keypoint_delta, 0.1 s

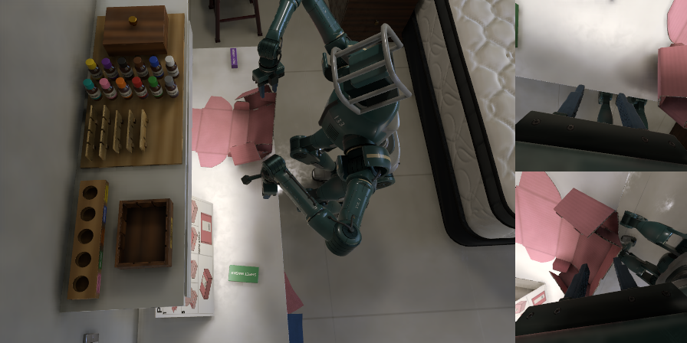R 54 1304 823, 3 98 -18, 86 7 51, 44. L 44 1351 451, -9 100 0, -2 0 100, 59. Base. Camera 1514, 1 93 35, 100 -1 0

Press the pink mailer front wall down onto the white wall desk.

R513503502490499504503497476 L500500500 B500500500
